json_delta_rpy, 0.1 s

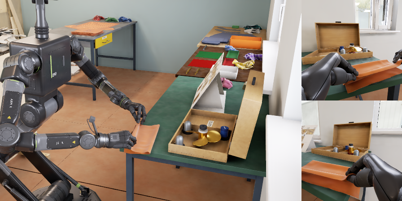R 500 -139 830, 33 69 -64, 87 3 49, 0, tips 16 42 125, 24 51 126, 7 49 125, -10 42 56, -22 41 51. L 468 77 833, 39 -67 -64, -87 -4 -49, 0, tips 13 -43 125, 26 -49 125, 4 -53 126, -10 -43 56, -22 -42 51. Base. Camera 917 -1432 1556, -23 90 -36, 97 26 2

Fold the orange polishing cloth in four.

{"right": {"position": {"x": -0.2, "y": -0.2, "z": -0.4}}, "left": {"position": {"x": -1.0, "y": 0.1, "z": -0.7}}}
